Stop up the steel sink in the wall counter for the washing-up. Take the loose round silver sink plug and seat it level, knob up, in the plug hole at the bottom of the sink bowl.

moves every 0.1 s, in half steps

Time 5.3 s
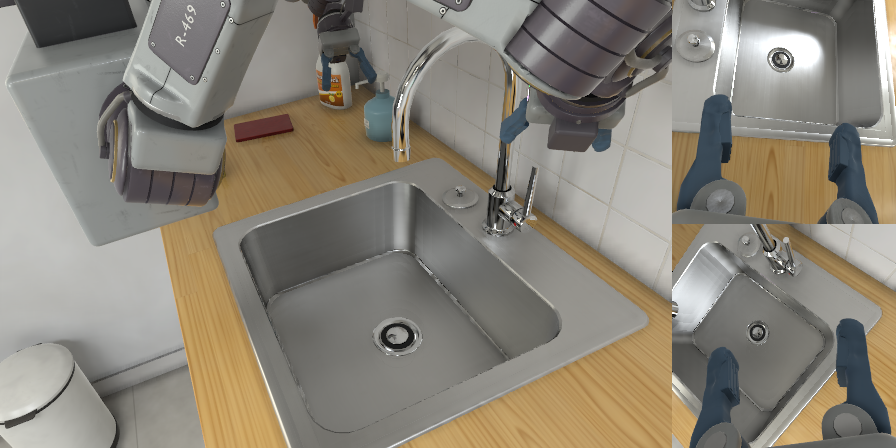C537 R551564359512578562596507472072e491501338 L500584463516567428403496474072e432521506

hold
L509506493500494500500
L527514482500488500500
L548528468500476500500
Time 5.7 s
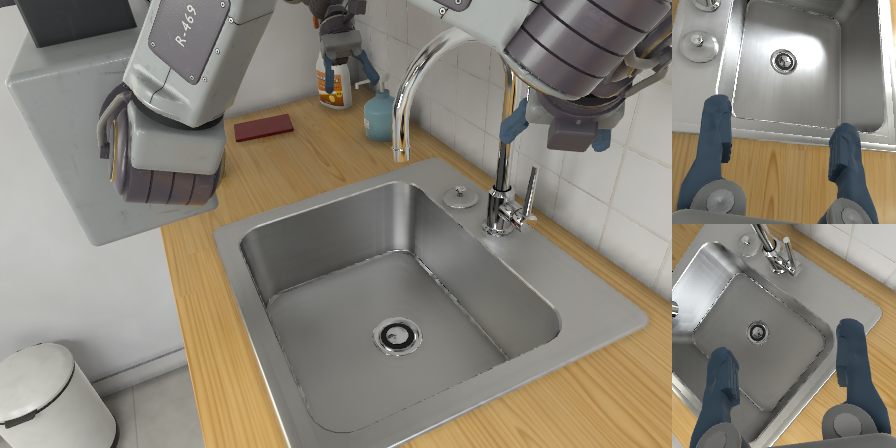C537 R551564359512578562596507472072e491501338 L502586462519567429404496471072e433521506

L567538456502464498497
L574544452502454498500
L576546452502450496494
L574546454500448496500
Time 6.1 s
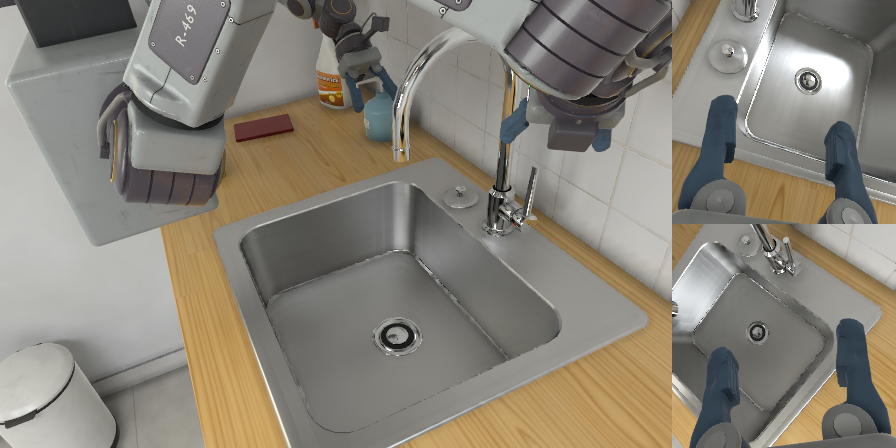C537 R551564359512578562596507472072e491501338 L514593454535568436414497449063e440525504

L573546456500448496493
L571546456502446496500
L571548458502446496493
L569550460502446496500
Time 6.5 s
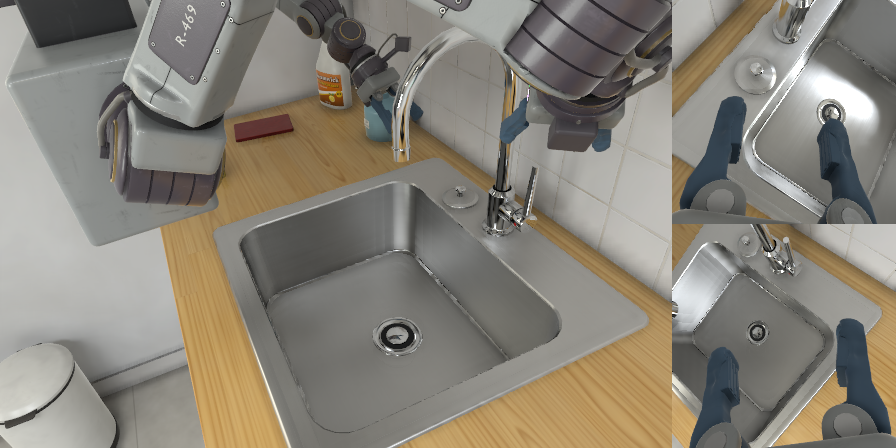C537 R551564359512578562596507472072e491501338 L525601447553568449432498427052e450528500

L569554460502448496492
L569560462502448498500
L569568462502448498500
L561568467502452496500
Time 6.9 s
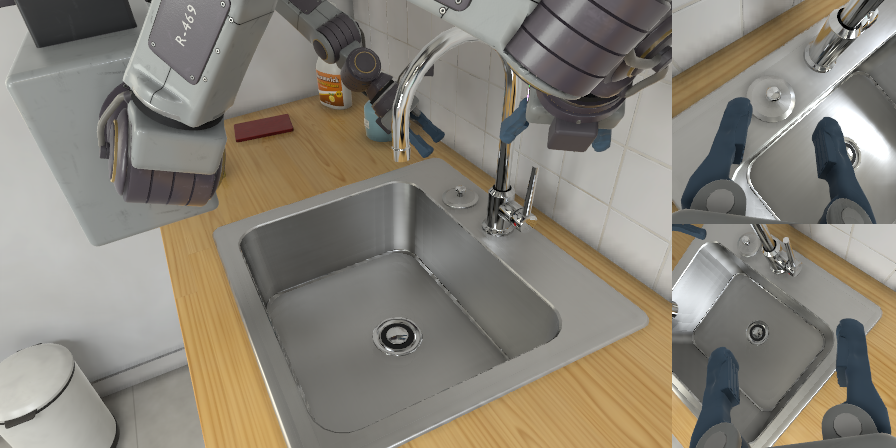C537 R551564359512578562596507472072e491501338 L537610442565568466455499411046e461534491

L550562476502460496500
L533546483502474496500
hold
hold
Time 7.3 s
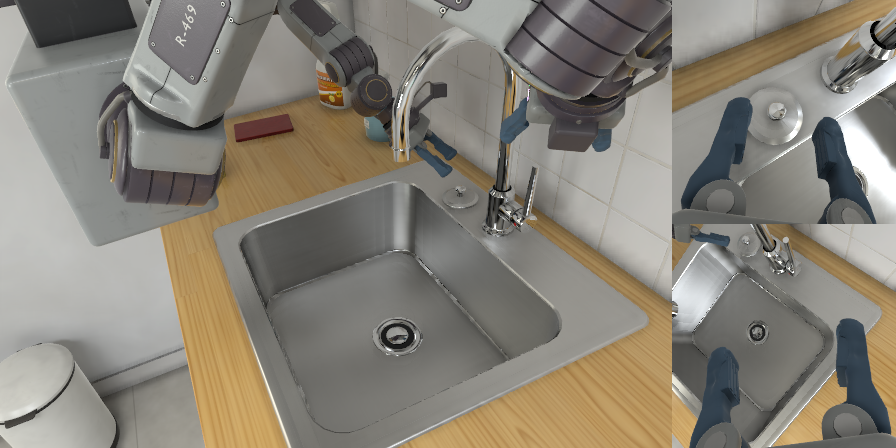C537 R551564359512578562596507472072e491501338 L542617439570567476467500405046e468541484

L502504500500496500500
hold
hold
L500500500500500500500
L502504500
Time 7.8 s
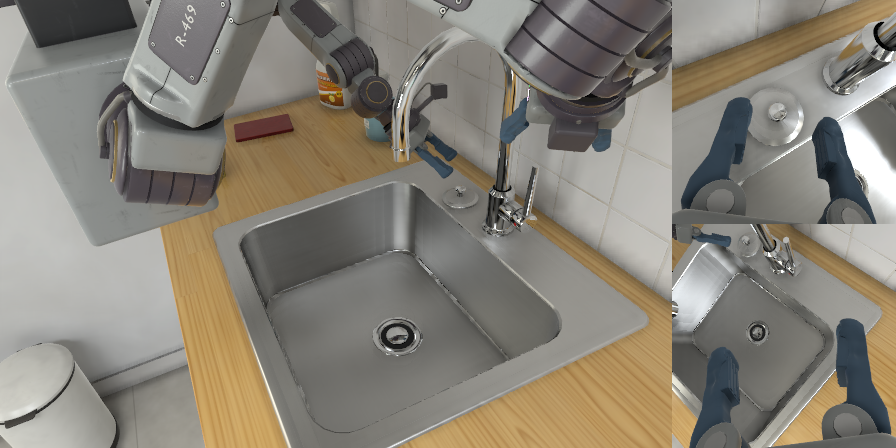C537 R551564359512578562596507472072e491501338 L542618439570567477469500405046e468542483

L510518497
L519538492
L527554490
L529562488
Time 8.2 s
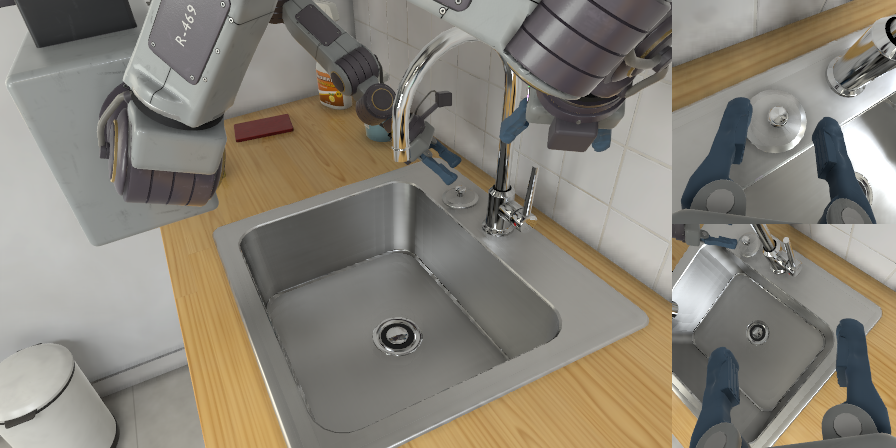C537 R551564359512578562596507472072e491501338 L544623438570567476468500405046e470546481

L525554490
L517540493
L510522495
hold
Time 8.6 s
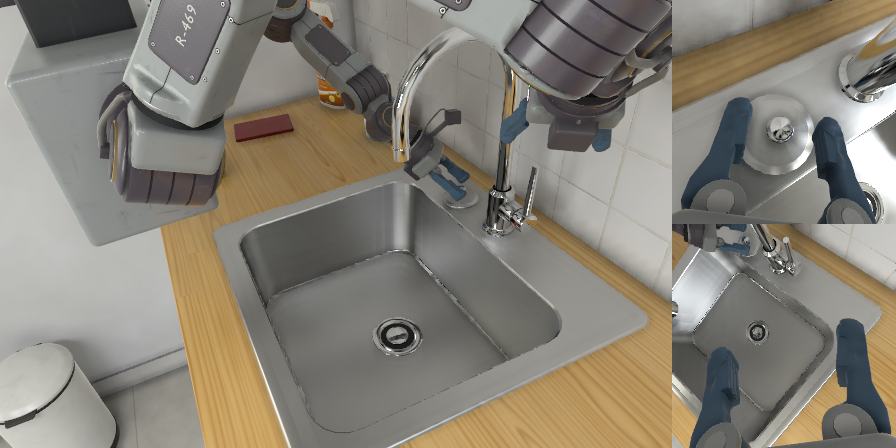C537 R551564359512578562596507472072e491501338 L548630437570567476468500405046e472553477

L502504500
L500502500500500500460
L500500500500500500460
L500500500500500500460
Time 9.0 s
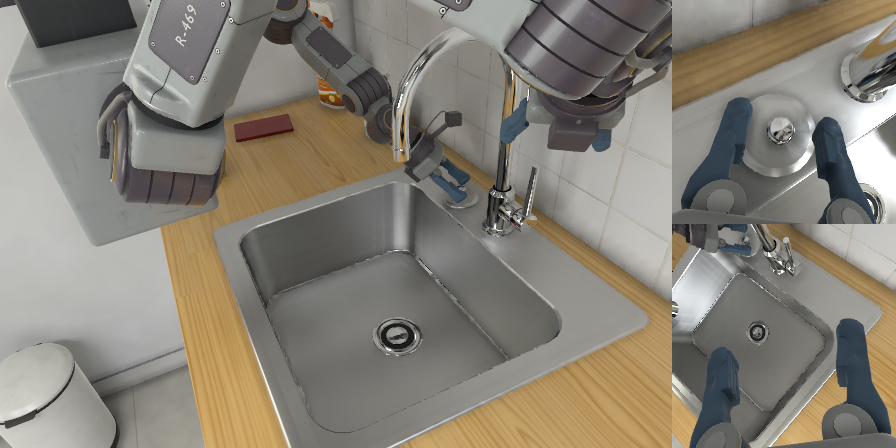C537 R551564359512578562596507472072e491501338 L548630437570567476468500405044e472553477

L500500500500500500460
L500500500500500500462
L500500500
hold
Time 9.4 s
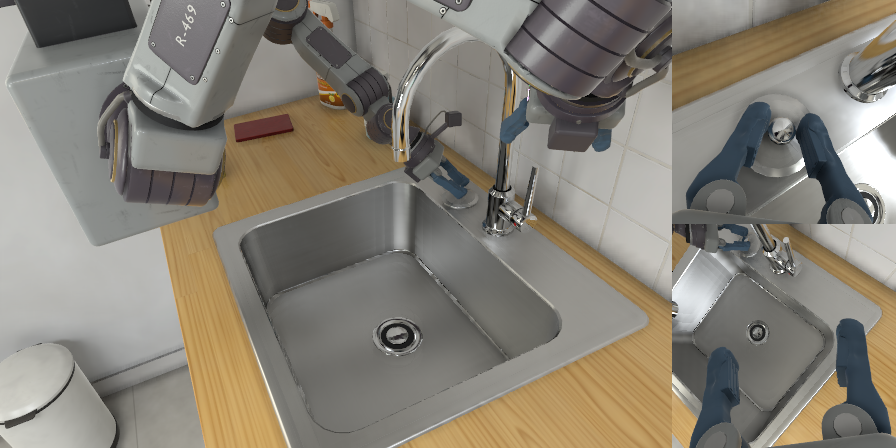C537 R551564359512578562596507472072e491501338 L548630437570567476468500405020e472553477

hold
hold
hold
L498480496
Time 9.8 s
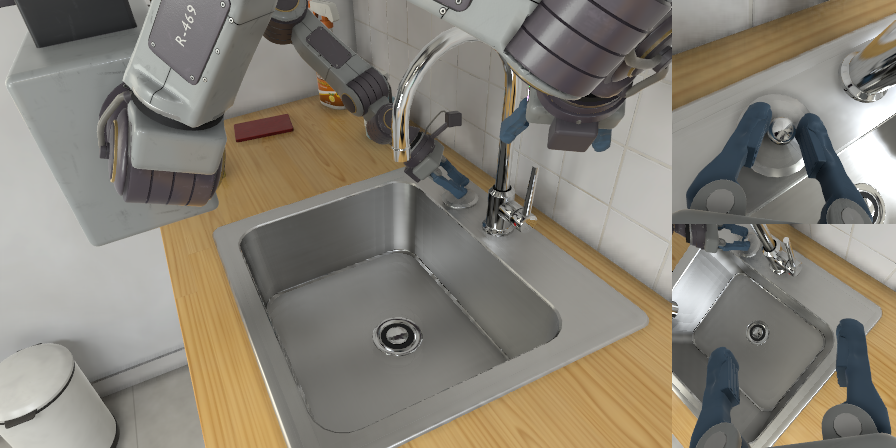C537 R551564359512578562596507472072e491501338 L548630437570567476468500405019e472553477

L491460491
L473444468500502500500
L451446442500506500500
L431466417500508500500
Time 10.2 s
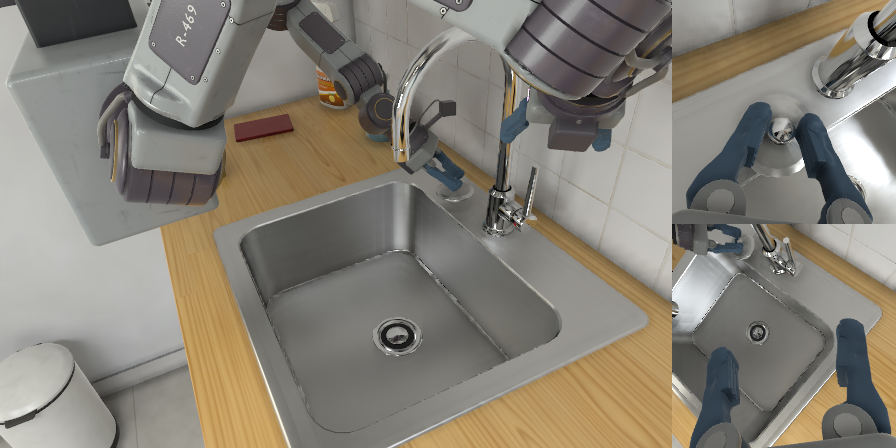C537 R551564359512578562596507472072e491501338 L543622431570567475467500406019e472547478

L418492402500512500500
L413522399500512500500e515502461
L413544399500514500500
L418564404500514500500
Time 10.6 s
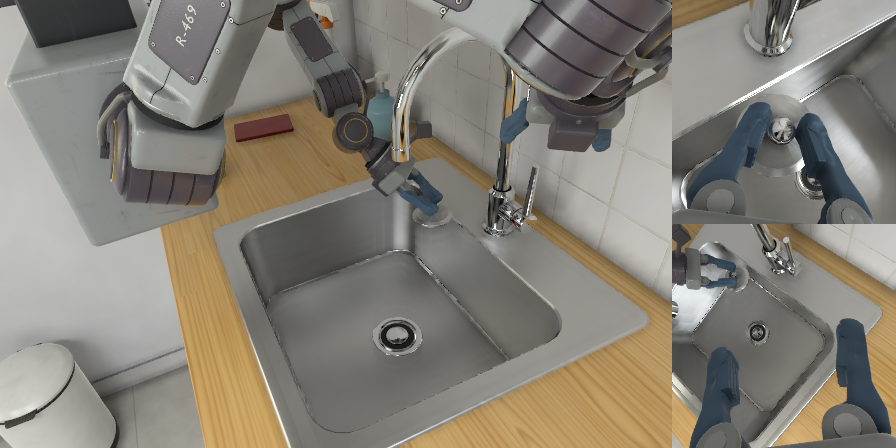C537 R551564359512578562596507472072e491501338 L530626415569567471461500408019e473546473

L422578410500516502500
L429590418500514500500
L436600425500514500500
L442610433498514500500
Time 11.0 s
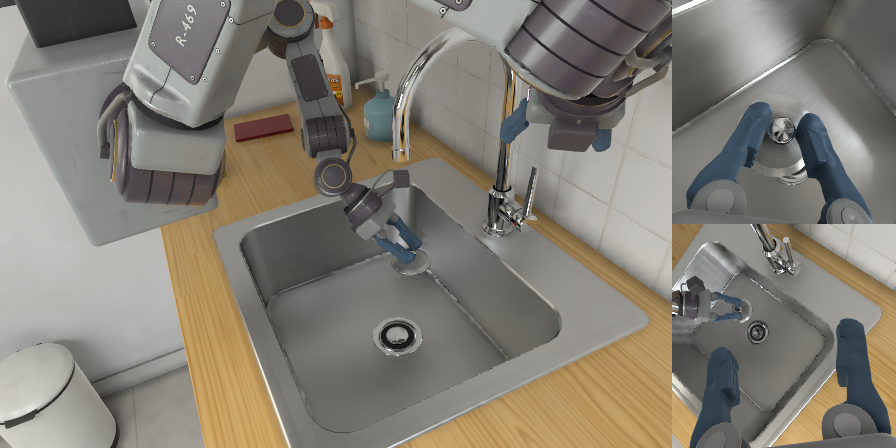C537 R551564359512578562596507472072e491501338 L519640402566567466454500411019e476557465

L449618442498512500500e490610455
L460622455500510500500e477622468
L467622467e466622475
L478604480e462608481
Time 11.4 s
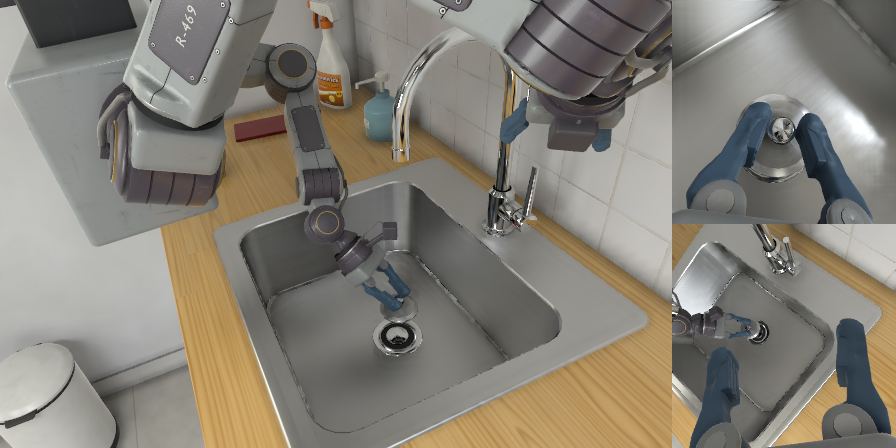C537 R551564359512578562596507472072e491501338 L513660394564567462449500414019e474575458

L487582491e467580485
L494550499
hold
hold
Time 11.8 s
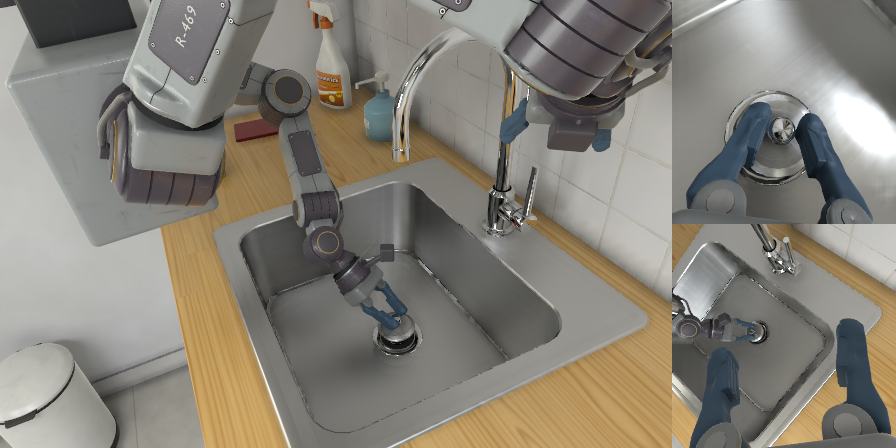C537 R551564359512578562596507472072e491501338 L512668394564567462449500414019e469585456

L500504502
hold
hold
L500516500
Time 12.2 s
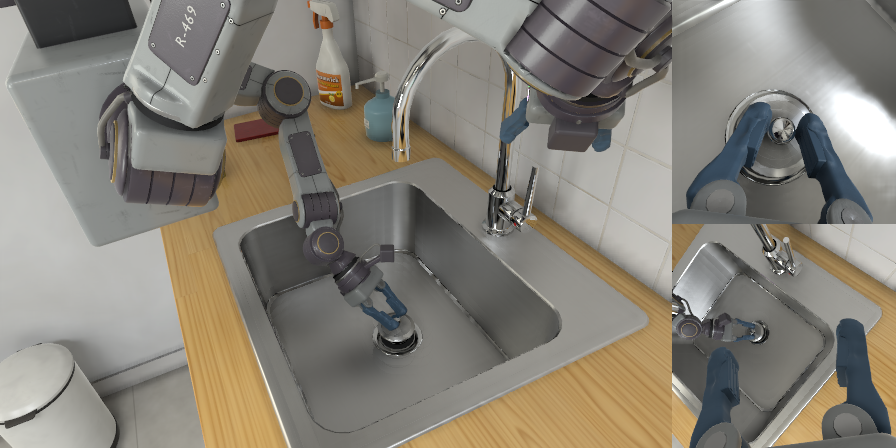C537 R551564359512578562596507472072e491501338 L512668394564567462449500414019e469585456

L502532500e483528491
L500538498e477536490
L500532500e477534494
L498520500
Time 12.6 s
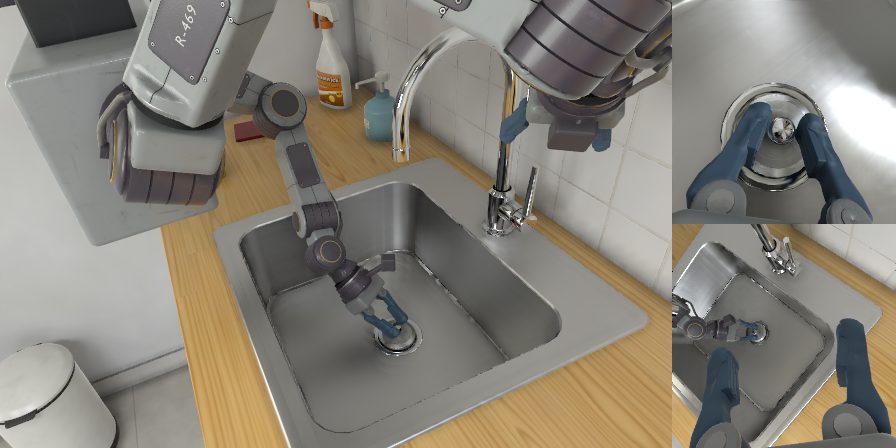C537 R551564359512578562596507472072e491501338 L512673394564567462449500414019e466590454

hold
hold
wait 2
L500506502500500502527
hold
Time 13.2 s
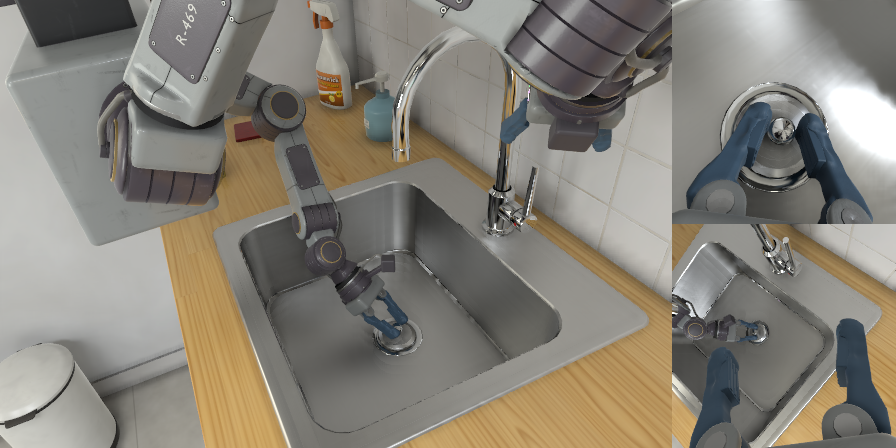C537 R551564359512578562596507472072e492501338 L512674394564567462449500414019e466591454

hold
L500504500
hold
hold
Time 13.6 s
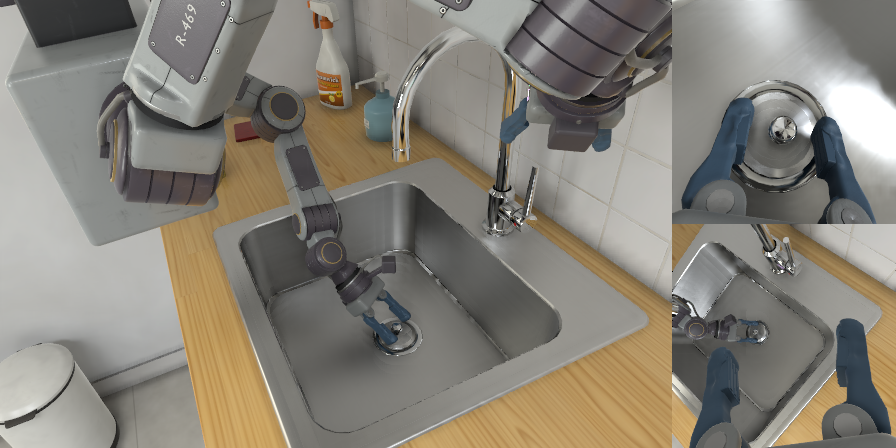C537 R551564359512578562596507472072e491501338 L512674394564567462449500414046e465591454

hold
hold
L496492502
L491476507
L483454511
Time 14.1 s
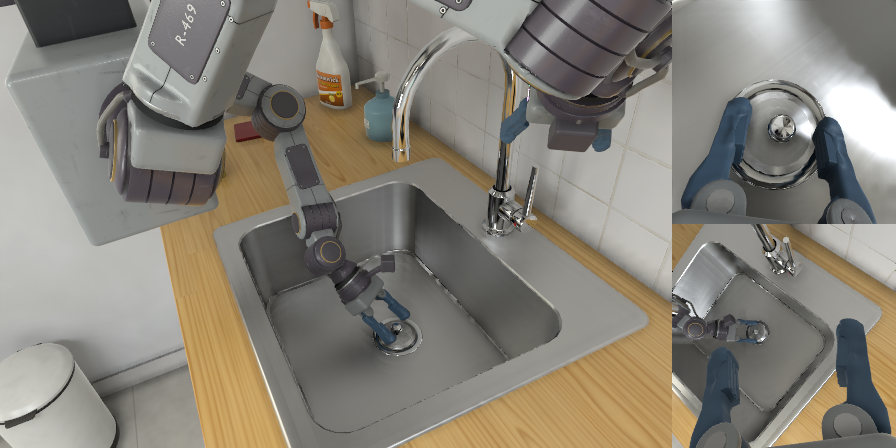C537 R551564359512578562596507472072e492501338 L511673394564567462449500414046e466590455

L473428518
L466406521
L462392523
L462384523
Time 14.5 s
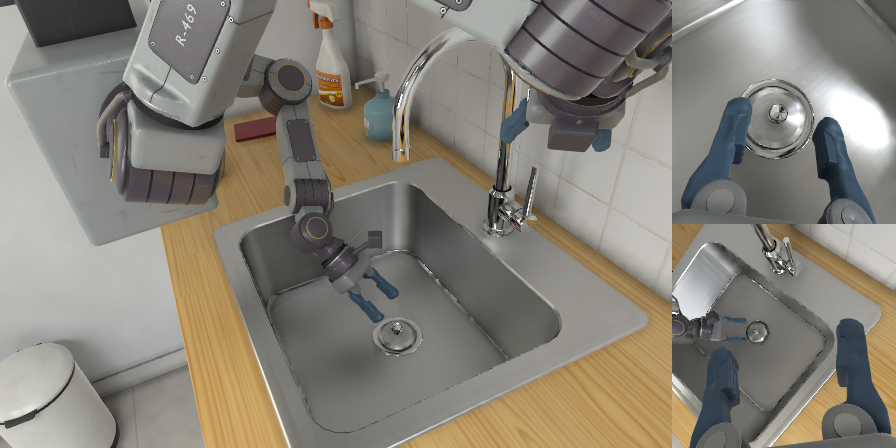C537 R551564359512577562596507472072e492501338 L506660397564567462449500414046e470581465

L462380523
L462380521
L462382521e499438556
L465392519
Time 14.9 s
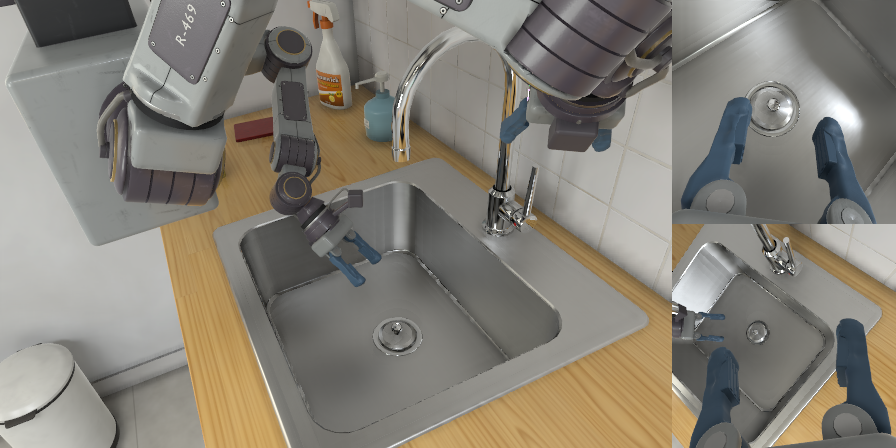C537 R551564359512577562596507472072e492501338 L500641401564567462449499414046e471570475

L471408516
L481434512
L491462507
hold
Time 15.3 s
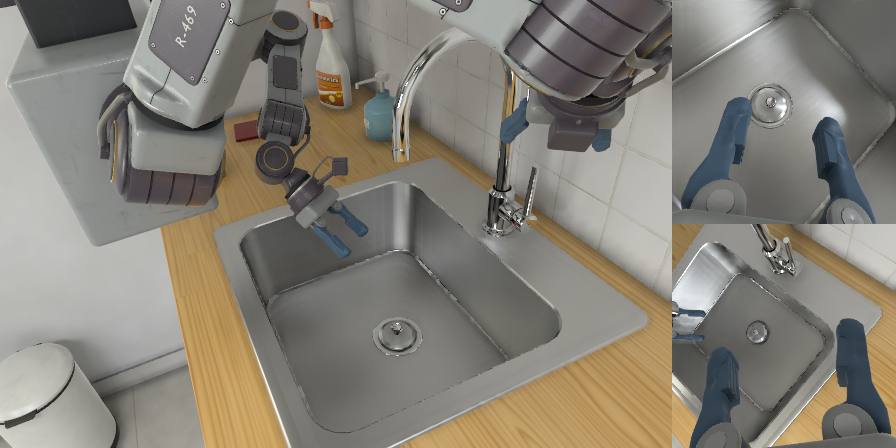C537 R551564359512577562596507472072e491501338 L496629403564567462449500414046e470565481

hold
hold
hold
hold
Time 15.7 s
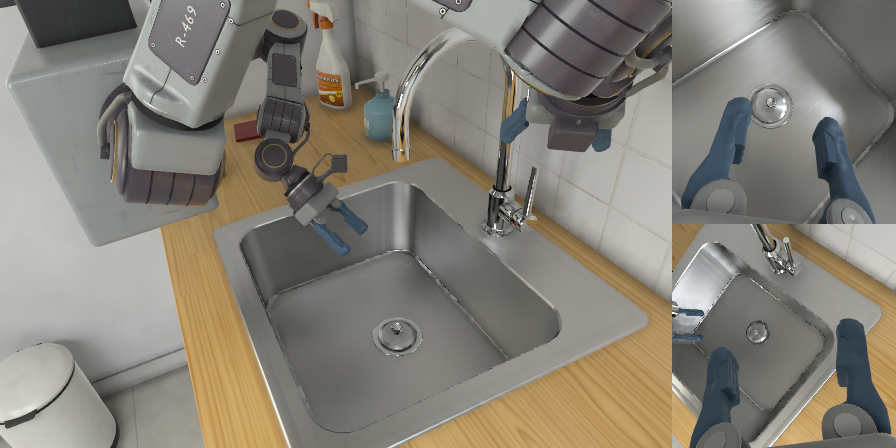C537 R551564359512578562596507472072e491501338 L496628403564567462449500414046e470565481

hold
hold
hold
hold
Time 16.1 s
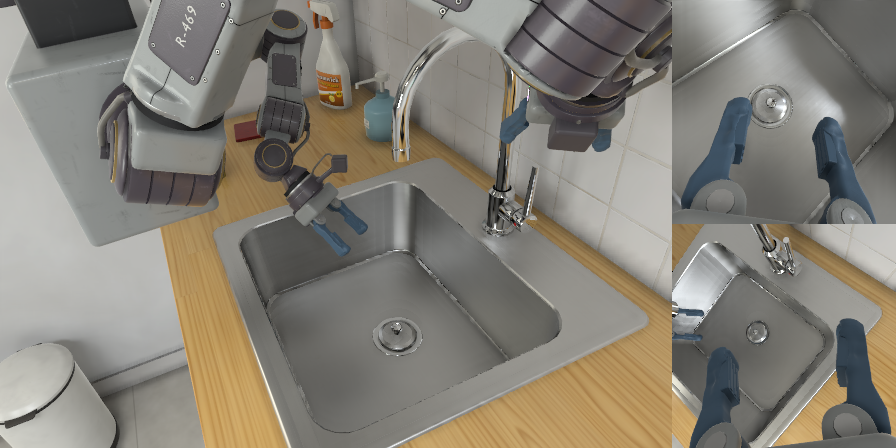C537 R551564359512578562596507472072e491501338 L496628403564567462449500414046e470565481

hold
hold
hold
hold
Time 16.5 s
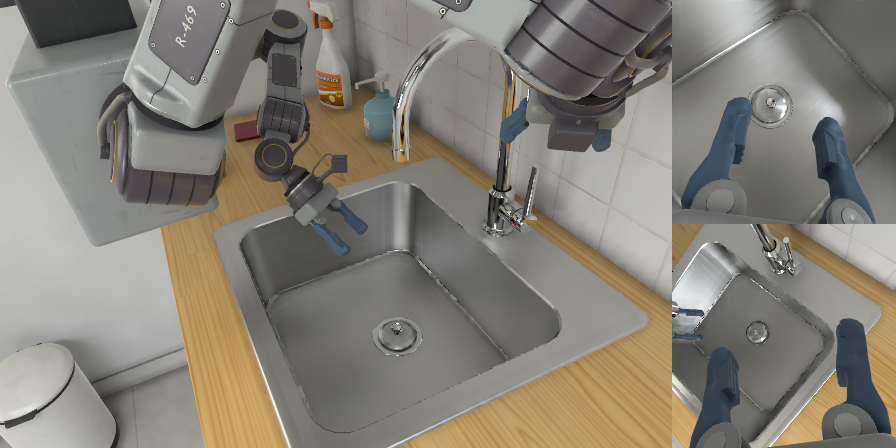C537 R551564359512578562596507472072e491501338 L496628403564567462449500414046e470565481

done
